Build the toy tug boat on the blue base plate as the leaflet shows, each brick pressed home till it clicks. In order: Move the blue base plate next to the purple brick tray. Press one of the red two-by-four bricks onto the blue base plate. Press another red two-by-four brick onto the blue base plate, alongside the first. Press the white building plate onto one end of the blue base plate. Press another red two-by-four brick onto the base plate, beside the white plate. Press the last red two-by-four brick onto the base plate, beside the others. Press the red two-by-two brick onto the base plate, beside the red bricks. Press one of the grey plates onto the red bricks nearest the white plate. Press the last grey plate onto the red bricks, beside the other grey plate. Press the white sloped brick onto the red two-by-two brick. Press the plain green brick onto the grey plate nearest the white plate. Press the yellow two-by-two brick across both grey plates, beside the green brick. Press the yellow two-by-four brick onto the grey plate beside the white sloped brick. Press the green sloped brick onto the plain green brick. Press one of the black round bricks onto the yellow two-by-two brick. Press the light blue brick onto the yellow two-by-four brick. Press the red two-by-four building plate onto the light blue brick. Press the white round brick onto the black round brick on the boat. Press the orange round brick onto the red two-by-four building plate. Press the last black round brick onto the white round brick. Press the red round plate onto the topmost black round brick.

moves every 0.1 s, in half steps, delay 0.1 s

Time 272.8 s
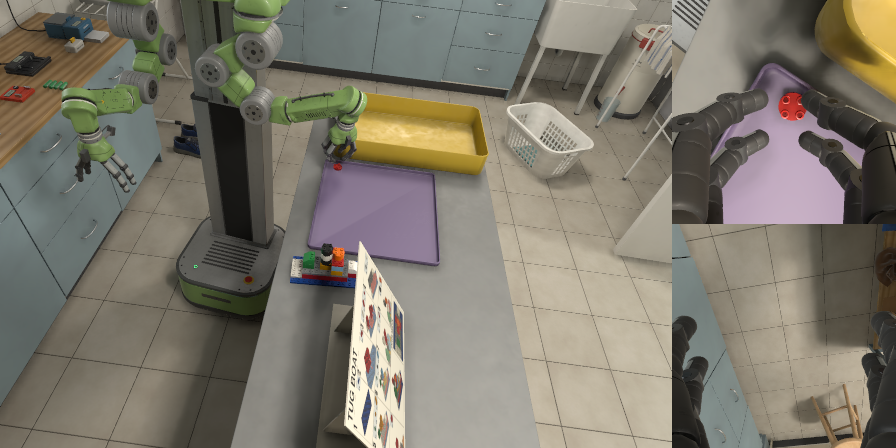C545 R352735511500600500597500477126t518426647i518574647m482574647r482426647e363699583 L525746575490597523592500540024t518520647i518480647m482480647r482521646e458703575

L499512513
hold
hold
hold
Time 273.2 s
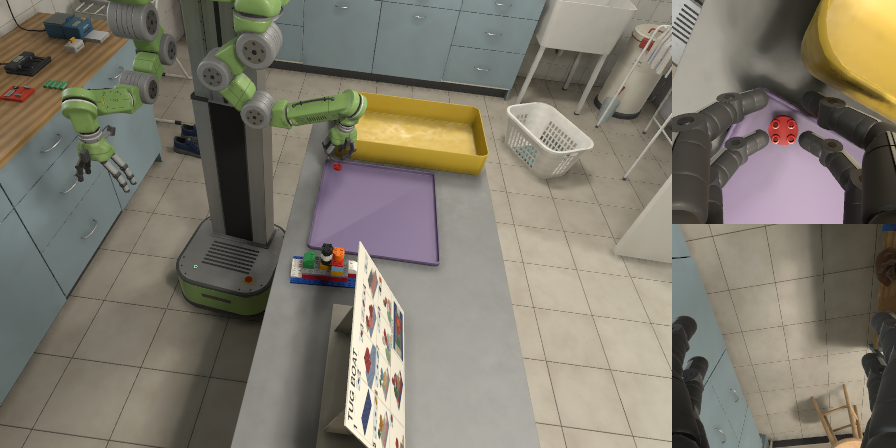C545 R353735511500600500597500477126t518426647i518574647m482574647r482426647e363699583 L525749579490596526593500537024t518520647i518480647m482480647r482521646e458707575

hold
hold
L500502500
hold
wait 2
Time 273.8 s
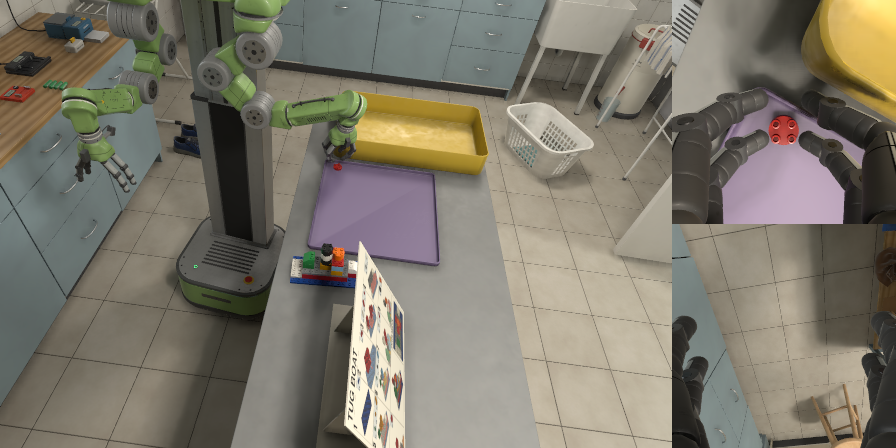C545 R353735511500600500597500477126t518426647i518574647m482574647r482426647e363699583 L525749579490596527593500537024t518520647i518480647m482480647r482521646e458707575

L501514503502498501500e500500500
L502528501e500504500
L500528500500498500500
L500522500
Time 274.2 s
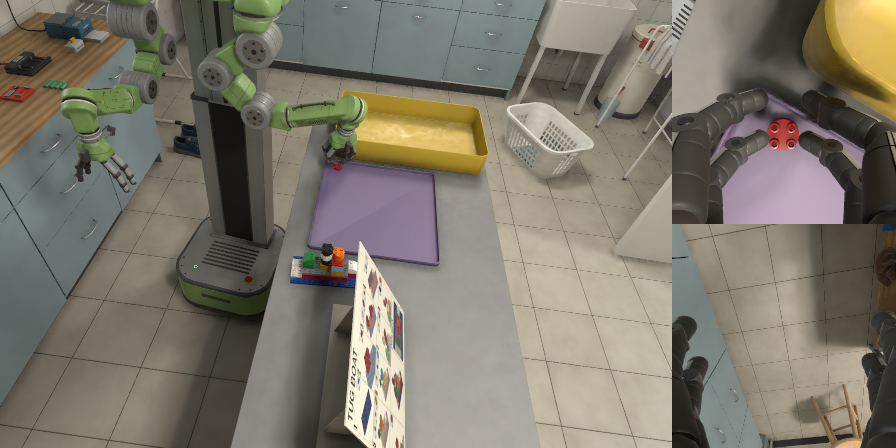C545 R352735511500600500597500477126t518426647i518574647m482574647r482426647e363699583 L526753579489595527592500538024t518520647i518480647m482480647r482521646e459707575

hold
L499502502
L499500502
hold
